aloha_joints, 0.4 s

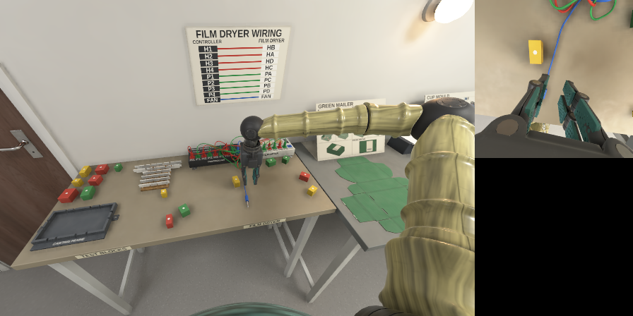R joints 112 55 65 119 99 78 73, 638 -233 84, -2 1 -100, -22 -97 0, 29. Torso joints 603. Base. Head -17 38. Camera 134 -25 614, 75 -23 -62, -29 -96 0
[1.959, 0.955, 1.131, 2.078, 1.726, 1.365, 1.281, 0.26, 0.603, 0.000, 0.000, 0.000, -0.294, 0.662]

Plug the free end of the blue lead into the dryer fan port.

[1.924, 0.913, 1.119, 2.083, 1.714, 1.327, 1.328, 0.26, 0.603, 0.000, 0.000, 0.000, -0.294, 0.662]
